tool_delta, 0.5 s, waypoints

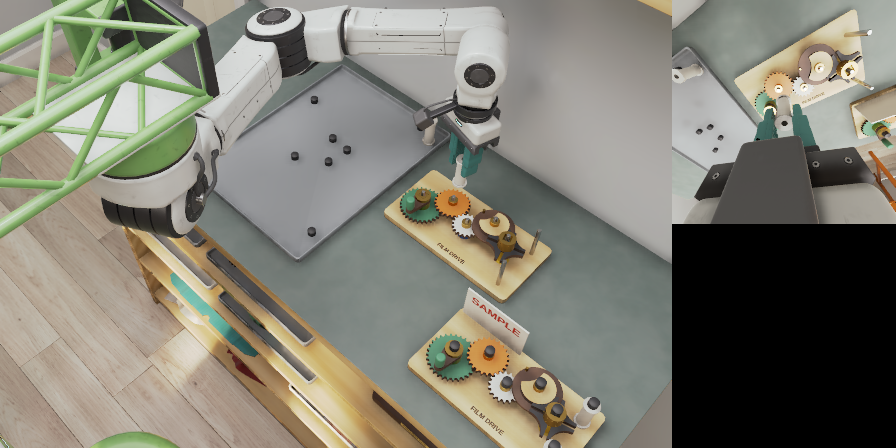R 206 932 832, 0 100 -1, 48 -1 -88, 25. Base. Camera 1916, -1 80 60, 100 2 0

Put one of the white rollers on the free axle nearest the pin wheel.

R500501500501500499475 B522378500
